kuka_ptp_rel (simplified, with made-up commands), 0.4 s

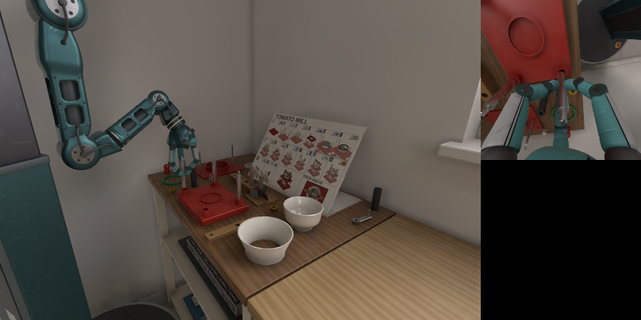R joints 18 -10 131 -30 -94 -138, 312 -131 109, -1 2 -100, -35 94 2, 9, tips 0 -11 151, 13 7 151, -10 6 152. Torso joints 722. Base. Camera -310 -681 420, 84 44 -32, 46 -89 -1

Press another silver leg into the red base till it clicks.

PTP_REL {A1 1.07, A2 -0.67, A3 -1.70, A4 1.20, A5 2.40, A6 0.69}
GRIP(21.2)
